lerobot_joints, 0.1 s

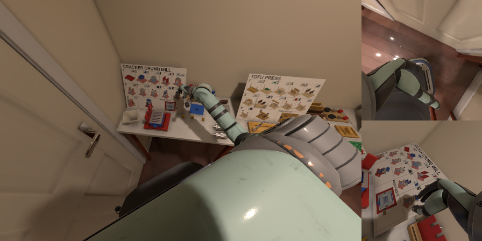R joints 9 24 -3 101 36 -57 19, 517 -294 1023, 36 3 -93, 93 11 36, 19, tips 13 24 105, 17 55 105, 3 55 105. L joints -7 9 -22 32 91 -18 68, 160 205 618, 53 -68 -51, 27 -43 86, 81, tips 13 10 103, 18 -89 104, 3 -90 105. Torso joints 443. Base. Head -29 57. Camera 52 -34 1562, 47 -26 -84, -48 -88 0
{"right_j1.pos": 8.6, "right_j2.pos": 23.6, "right_j3.pos": -2.9, "right_j4.pos": 100.9, "right_j5.pos": 36.1, "right_j6.pos": -57.3, "right_j7.pos": 19.4, "right_grip.pos": 23, "right_thumb_x.pos": 12.5, "right_thumb_y.pos": 23.8, "right_thumb_z.pos": 104.7, "right_index_x.pos": 17.5, "right_index_y.pos": 54.9, "right_index_z.pos": 105.2, "right_middle_x.pos": 3.0, "right_middle_y.pos": 54.9, "right_middle_z.pos": 105.2, "left_j1.pos": -7.1, "left_j2.pos": 8.9, "left_j3.pos": -21.7, "left_j4.pos": 31.7, "left_j5.pos": 91.1, "left_j6.pos": -17.5, "left_j7.pos": 68.3, "left_grip.pos": 100, "left_thumb_x.pos": 12.7, "left_thumb_y.pos": 10.4, "left_thumb_z.pos": 103.3, "left_index_x.pos": 17.8, "left_index_y.pos": -89.1, "left_index_z.pos": 104.2, "left_middle_x.pos": 3.4, "left_middle_y.pos": -89.6, "left_middle_z.pos": 105.2, "t1.pos": 443.3, "forward.pos": 0.0, "left.pos": 0.0, "turn_left.pos": 0.0, "pan.pos": -28.6, "tilt.pos": 57.2}

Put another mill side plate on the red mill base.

{"right_j1.pos": 8.0, "right_j2.pos": 20.8, "right_j3.pos": 1.4, "right_j4.pos": 99.0, "right_j5.pos": 27.6, "right_j6.pos": -54.6, "right_j7.pos": 22.8, "right_grip.pos": 23, "right_thumb_x.pos": 12.6, "right_thumb_y.pos": 23.6, "right_thumb_z.pos": 104.7, "right_index_x.pos": 17.4, "right_index_y.pos": 55.0, "right_index_z.pos": 105.2, "right_middle_x.pos": 3.0, "right_middle_y.pos": 55.0, "right_middle_z.pos": 105.2, "left_j1.pos": -7.1, "left_j2.pos": 8.9, "left_j3.pos": -21.7, "left_j4.pos": 31.7, "left_j5.pos": 91.1, "left_j6.pos": -17.5, "left_j7.pos": 68.3, "left_grip.pos": 100, "left_thumb_x.pos": 12.7, "left_thumb_y.pos": 10.3, "left_thumb_z.pos": 103.3, "left_index_x.pos": 17.8, "left_index_y.pos": -89.0, "left_index_z.pos": 104.3, "left_middle_x.pos": 3.4, "left_middle_y.pos": -89.5, "left_middle_z.pos": 105.2, "t1.pos": 443.3, "forward.pos": 0.0, "left.pos": 0.0, "turn_left.pos": 0.0, "pan.pos": -28.6, "tilt.pos": 57.2}
